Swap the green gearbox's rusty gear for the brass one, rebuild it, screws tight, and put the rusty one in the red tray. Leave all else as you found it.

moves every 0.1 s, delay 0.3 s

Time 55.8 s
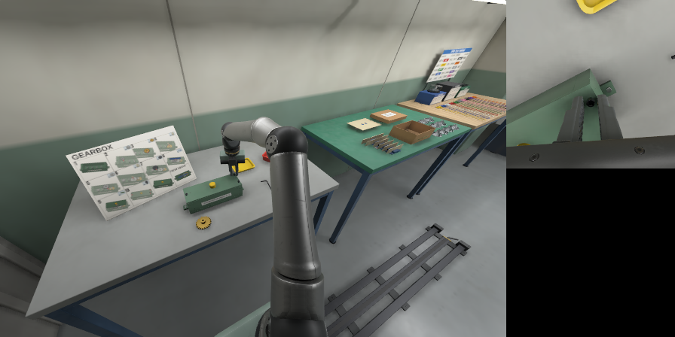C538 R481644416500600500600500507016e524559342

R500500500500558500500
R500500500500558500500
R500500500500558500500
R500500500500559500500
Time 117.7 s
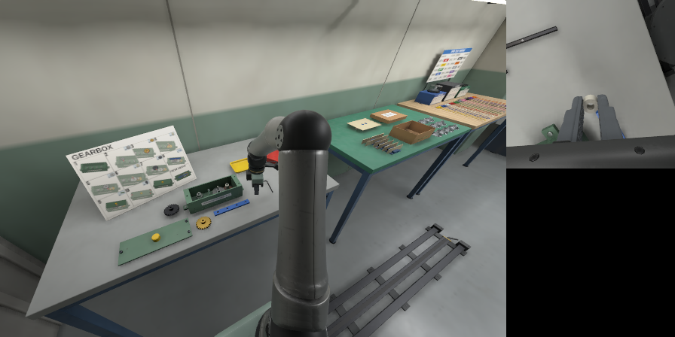C538 R508655396500600500507500400016e527543324

hold
R500502500
hold
hold
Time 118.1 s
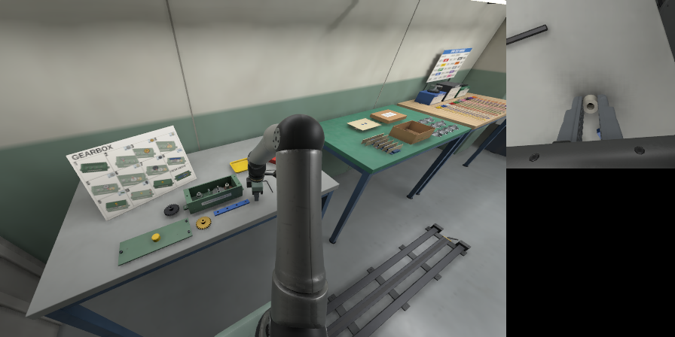C538 R508665396500600500507500400016e527547329

R500500500499500500514
hold
hold
R500500500
R500496500
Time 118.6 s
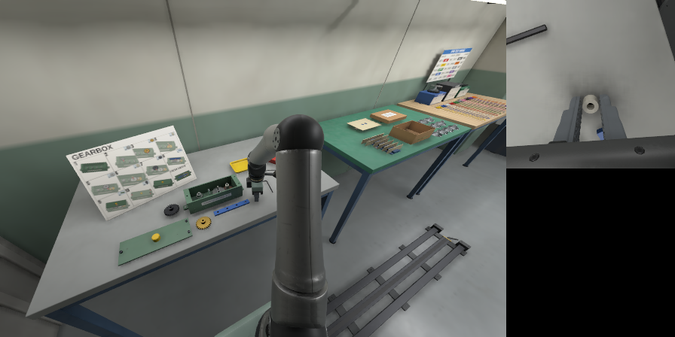C538 R508665396500600500507500400030e527547330

R500485500
R500472500
R500459500
R493456500500500500503
R478465502
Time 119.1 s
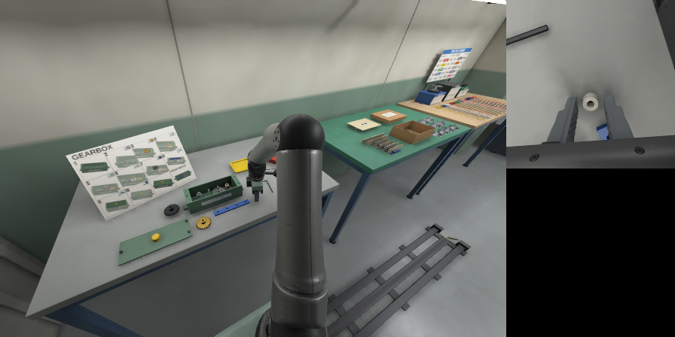C538 R508662396500600500507500400030e527546328

R462478504
R451491505
R446499505
R444503505
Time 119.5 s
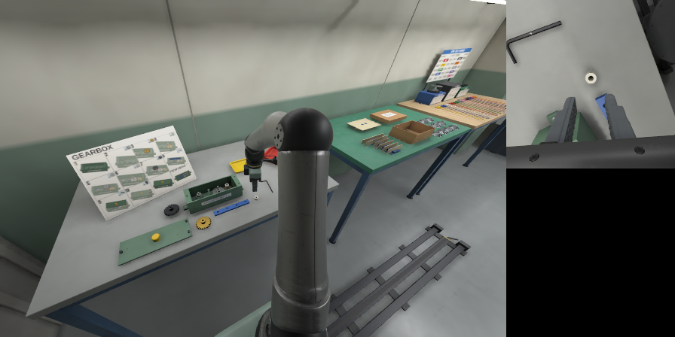C538 R504645396500600500507500400033e525541321

R446503505
R447504505
R455511504
R475524502
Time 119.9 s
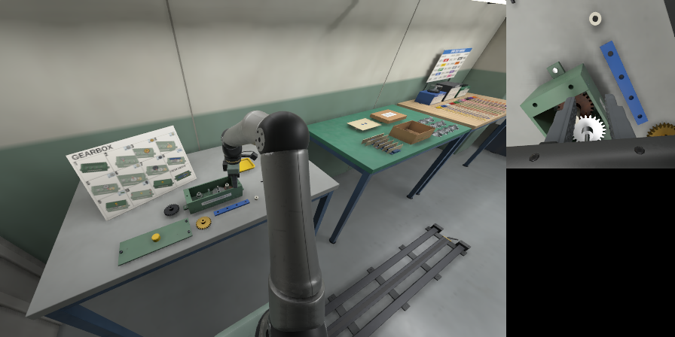C538 R481643398500600500507500400033e516544325

R493530501
R500524500
R500514500
R500506500
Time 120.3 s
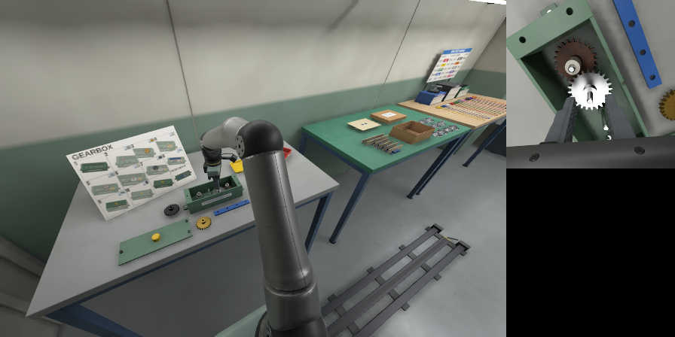C538 R463648400501600500507500400033e507551331

hold
hold
R500500500500500500467
hold
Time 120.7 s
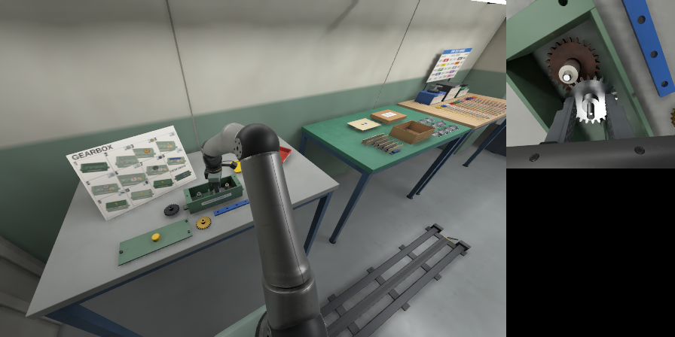C538 R462656400500600500507500400033e506554334

hold
hold
R500499500
R500491500
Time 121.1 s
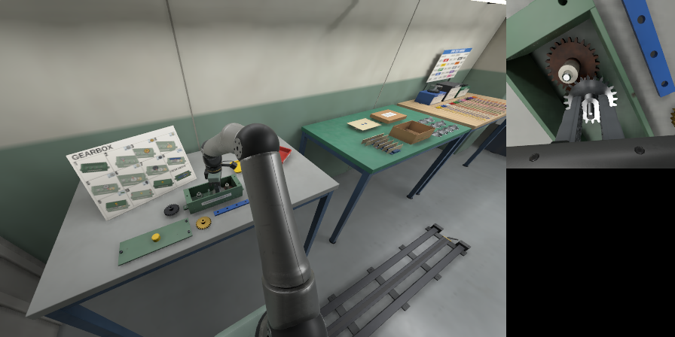C538 R462656400500600500507500400018e506554334

R500479500
R500465500
R501456498
R507463484
R514479466
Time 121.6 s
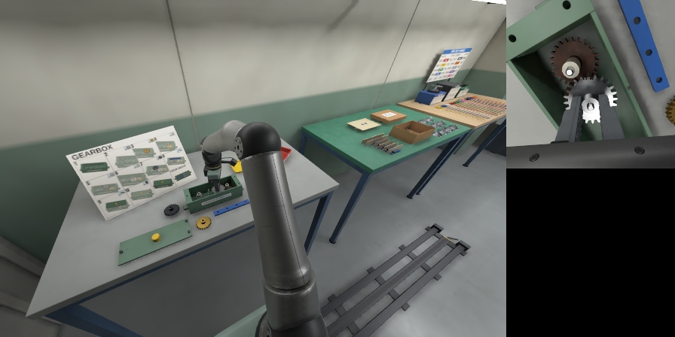C538 R462650400500600500507500400018e507552332

R517492456
R518500452
R519505451
R519509453
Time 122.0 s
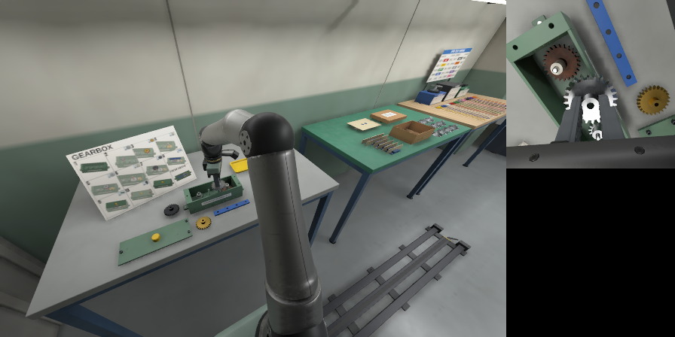C538 R466637390500600500507500400018e510543322

R515520464
R510531476
R505536488
R502534496
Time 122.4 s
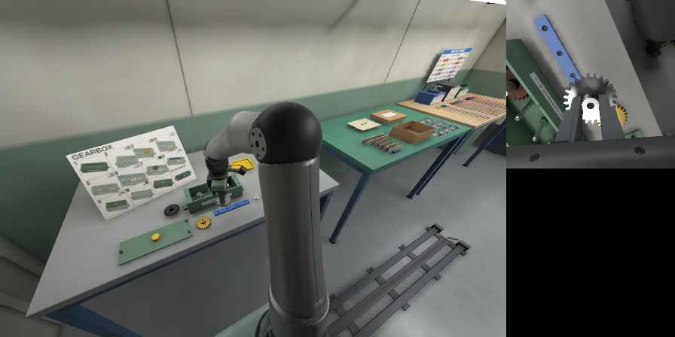C538 R474641370500600500507500400018e516534307

R500526500
R499516500
R500508499
hold
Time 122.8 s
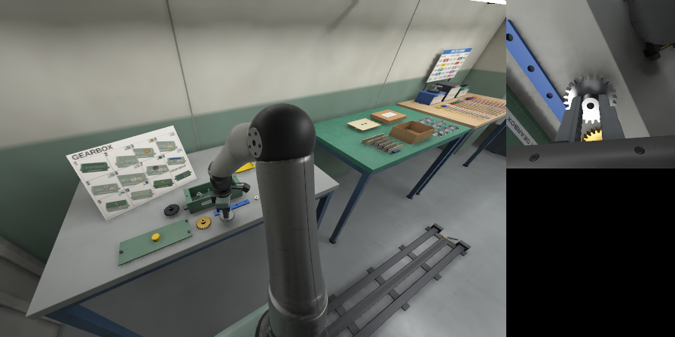C538 R476656365500600500507500400018e515535309

hold
R500500500500500500514
hold
hold
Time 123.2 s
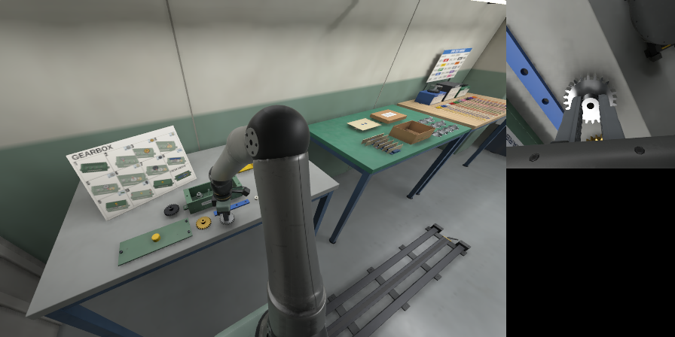C538 R476659365500600500507500400018e513537312

hold
R500499500
R500491500
R500479501
R500467504
R499459508500500500497
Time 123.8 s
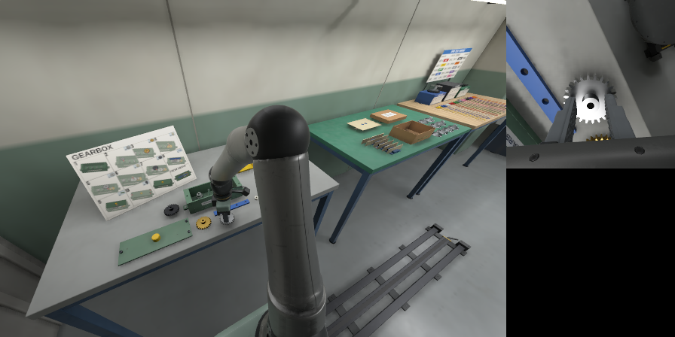C538 R476659365500600500507500400032e513537312

R498469524
R496488544
R495500555
R495502555
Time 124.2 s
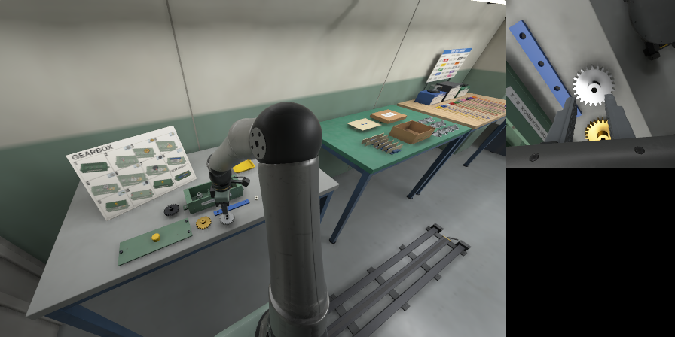C538 R476646366500600500507500400032e516533306

R495503554
R495505553
R497514538
R498526519
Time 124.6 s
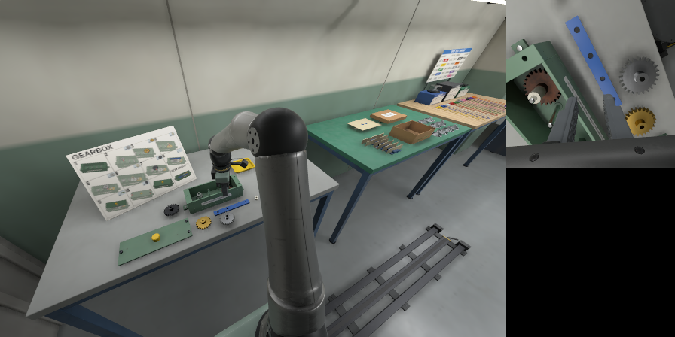C538 R474642388500600499507499400029e514541320

R499526506
R500518501
R500509500
R500504500
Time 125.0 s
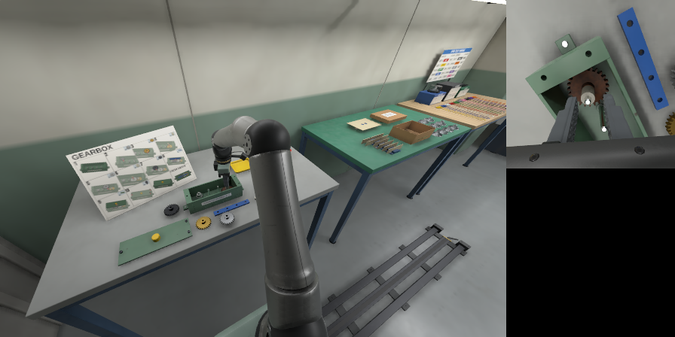C538 R473649404500600499507499400029e511551333

hold
hold
R500500500500500500471
hold
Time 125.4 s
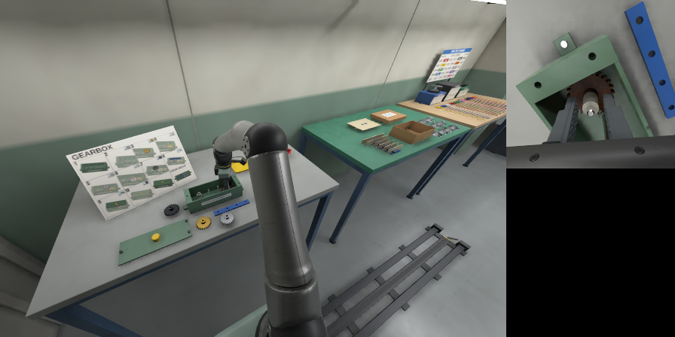C538 R472654405500600500507500400029e511553335

hold
hold
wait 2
R500499500
R500490500
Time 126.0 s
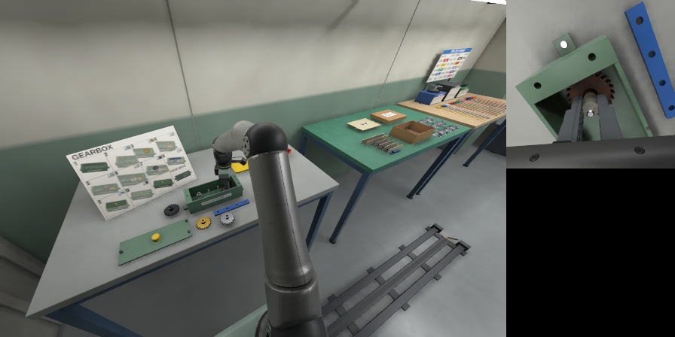C538 R472654405500600500507500400016e511553335

R501478499
R505470492
R511468482
R521478464
R525494457
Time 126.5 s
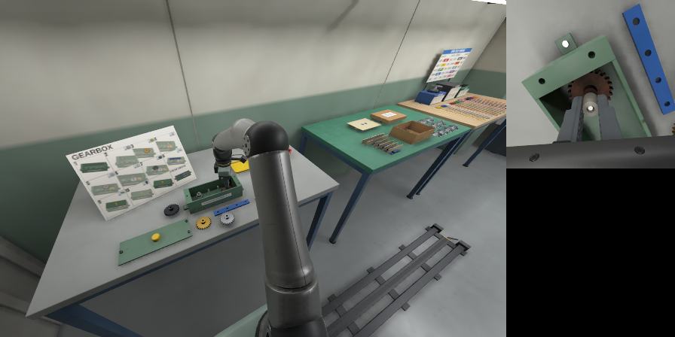C538 R473649405500600500507500400016e511551333

R529505453
R529508452
R523518461
R517530472
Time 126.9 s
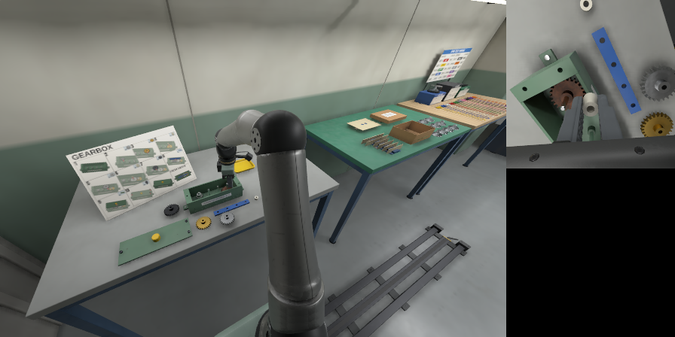C538 R480641392500600500507500400016e516541320

R510537484
R504537494
R500530500
R499520501
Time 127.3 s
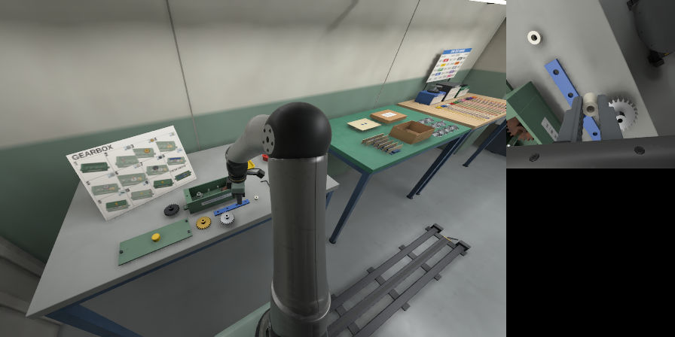C538 R491649375500600500507500400016e520535310

R500510500
hold
hold
hold
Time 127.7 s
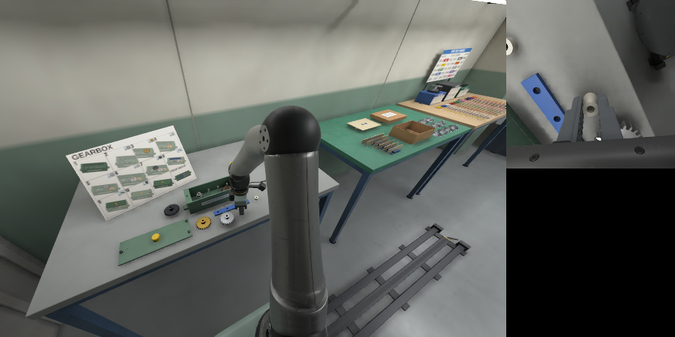C538 R491662373500600500507500400016e519539317

R500500500500500500514
hold
hold
hold
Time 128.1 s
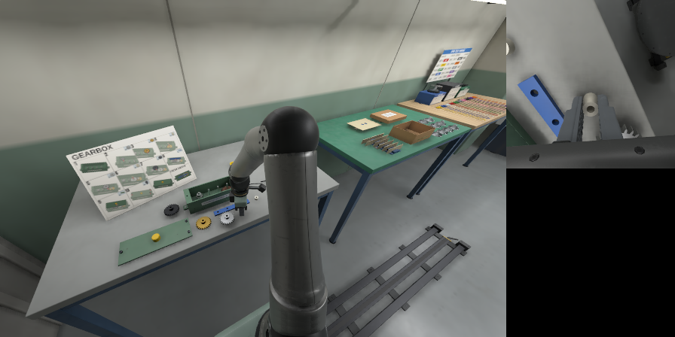C538 R492663373500600500507500400016e519539317

R500495500
R500484500
R499470501
R499456501
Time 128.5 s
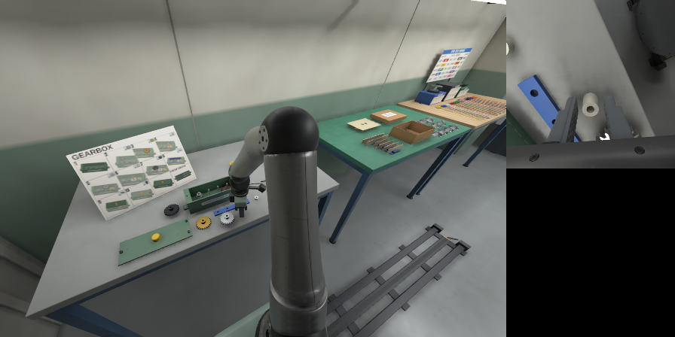C538 R492663373500600500507500400030e519539317

R495455509500500500503
R484471527
R474489543
R470499549
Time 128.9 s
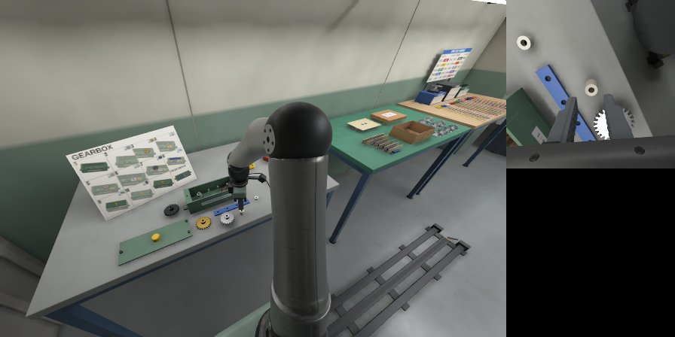C538 R491648374500600500507500400031e520535310

R471504549e489528543
R472510546
R478518537
R488530519
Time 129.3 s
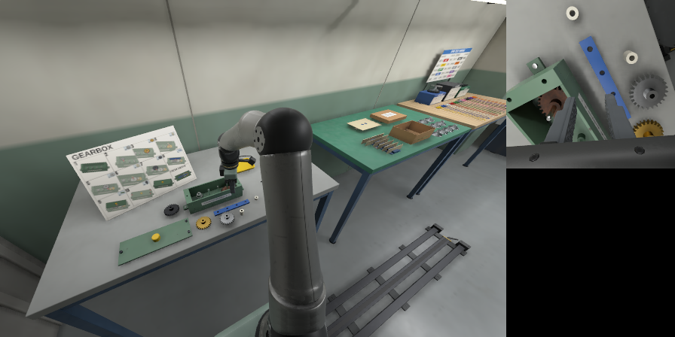C538 R480642392500600500507500400033e517540319

R497535505
R501527500
R500516500
R500507499
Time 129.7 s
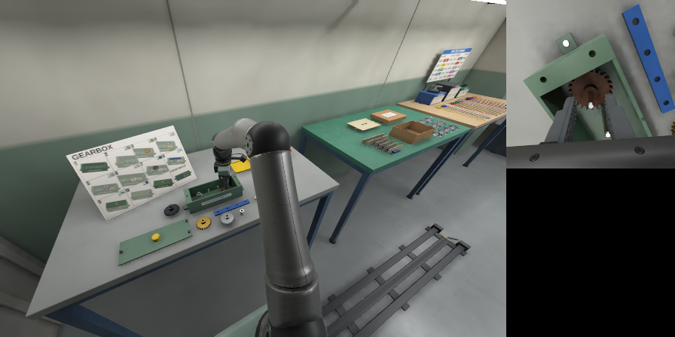C538 R473652405500600499507499400033e512552334

hold
R500500500
hold
R500501500500500500467
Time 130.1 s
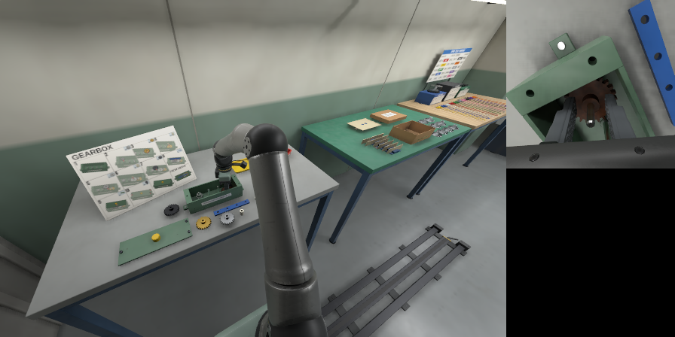C538 R473658405500600500507500400033e511555336

hold
R500500500
hold
R500496500
R500486500
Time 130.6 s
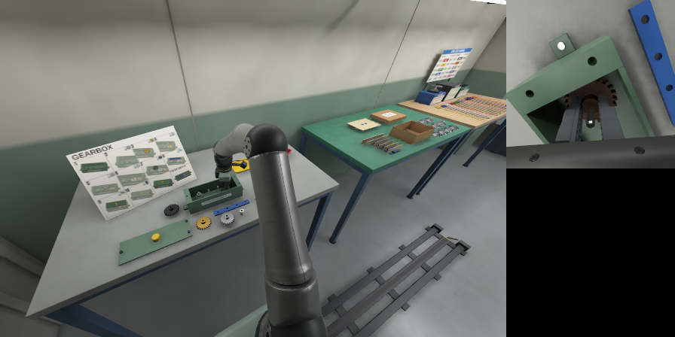C538 R473659405500600500507500400018e511555336

R500473500
R500461500
R505459506
R516470519
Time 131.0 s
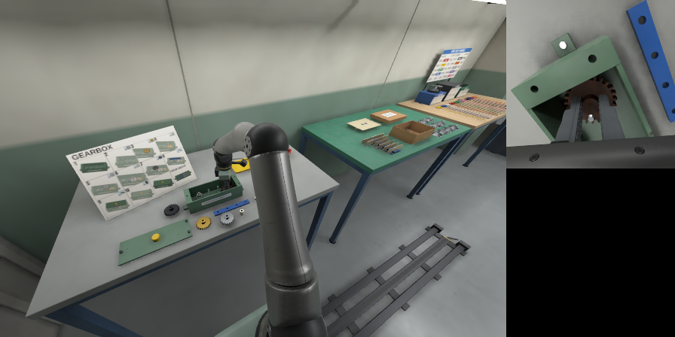C538 R473655405500600500507500400018e511554336

R527485532
R532497538
R533503539
R532510538
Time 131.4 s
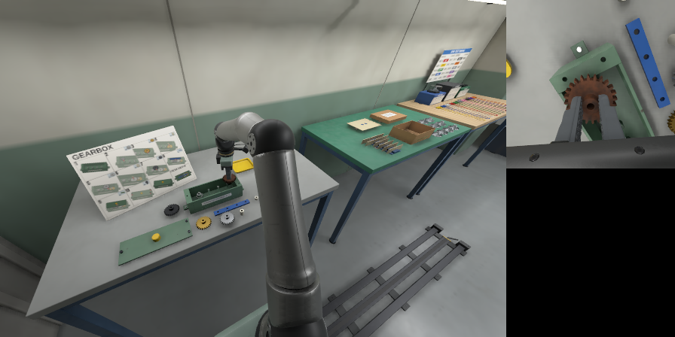C538 R477640410500600500507500400018e514551333

R528517533
R519527523
R511534513
R504535505
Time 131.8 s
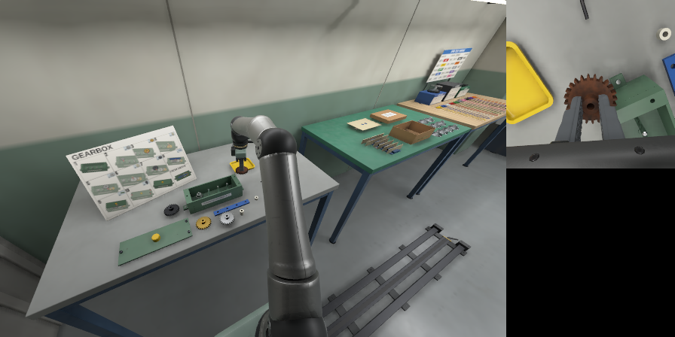C538 R491643427500600499507499400018e518560342

R501529501
R500521500
R500512500
hold
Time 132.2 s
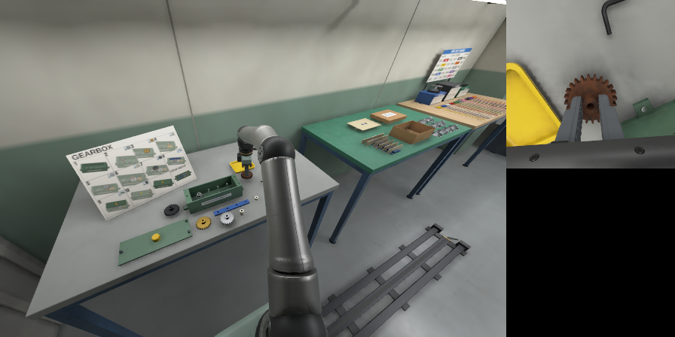C538 R495657432500600500507500400018e520570349

hold
R500500500
hold
R500500500500500500514
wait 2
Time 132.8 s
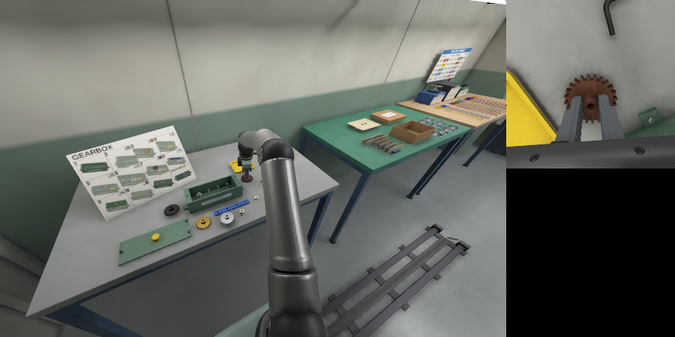C538 R496662432500600500507500400018e520572351

hold
R500496500
R500485500
R499471499
R499457498
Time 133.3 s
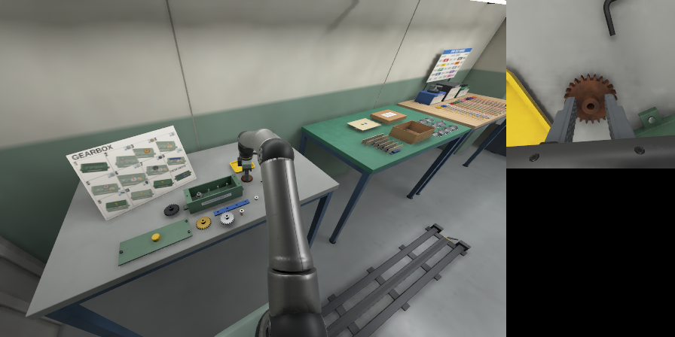C538 R496662432500600500507500400032e520572351

R494456491500500500504
R483472473
R474489458
R470497452
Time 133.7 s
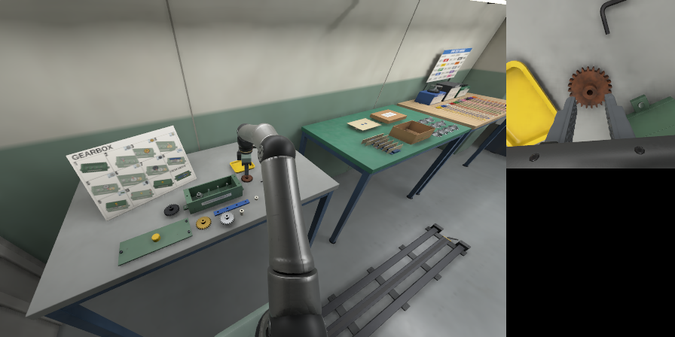C538 R495650432500600500507500400032e520567348

R470500451
R470501451
R470501452
R470501452
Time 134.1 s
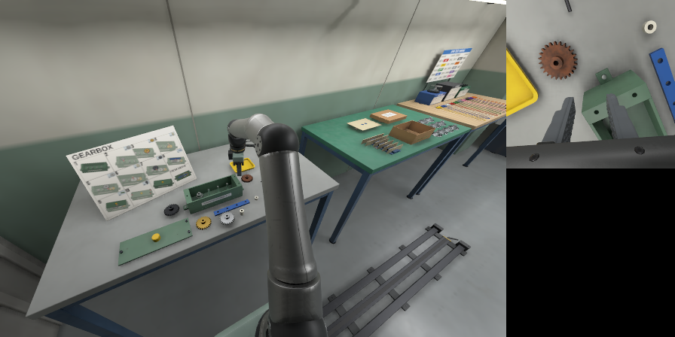C538 R485642416500600500507500400036e517554336

R470501451
R470501451
R470502452
R470504452
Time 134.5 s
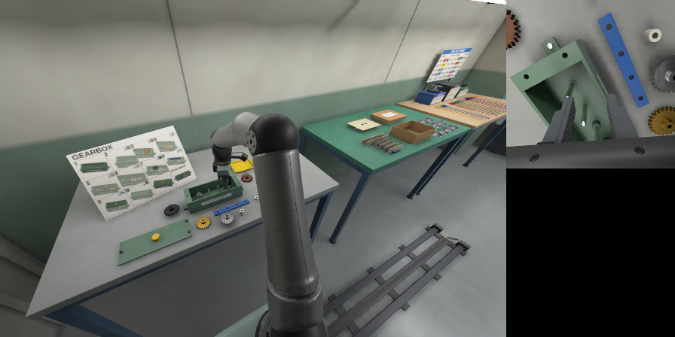C538 R472643394500600500507500400036e513544324

R473509455
R478520465
R485528477
R493528488
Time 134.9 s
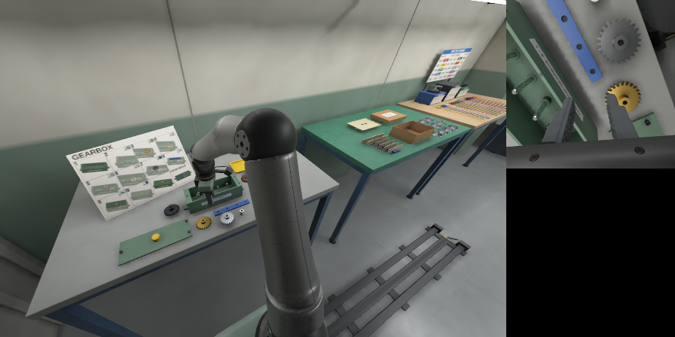C538 R459644373500600500507500400036e509538314

R498521496
hold
R500502500
R500500500
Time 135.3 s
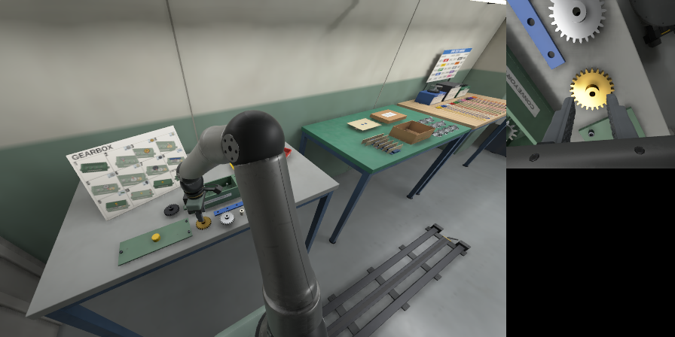C538 R452654361500600500507500400036e504539314

hold
R500502500500501500500
R499506500500506500500
R499510500500508500500
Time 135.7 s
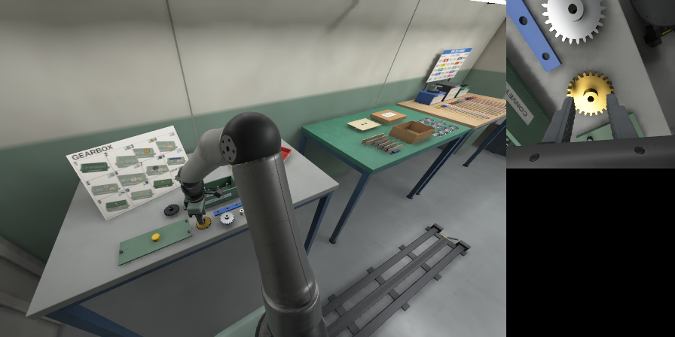C538 R452657361500600500507500400036e503540315

R500511500
R500509499
R500505500
R500501500500500500464
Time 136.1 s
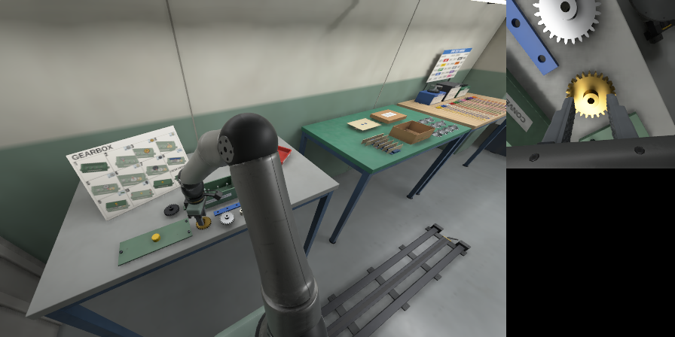C538 R452660361500600500500500400036e502541316

hold
R500500500
hold
R500496500
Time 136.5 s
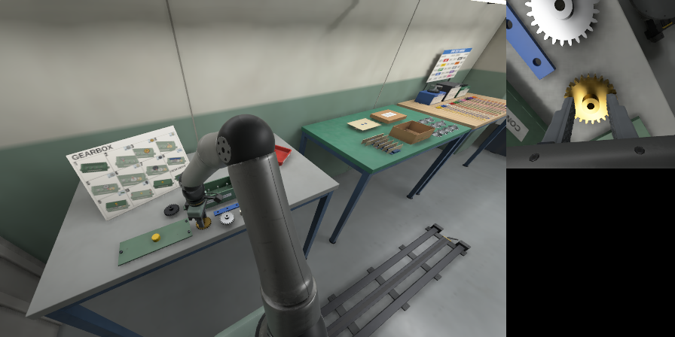C538 R452662361500600500499500400025e501542317

R500485500
R500470500
R500456500
R503453507
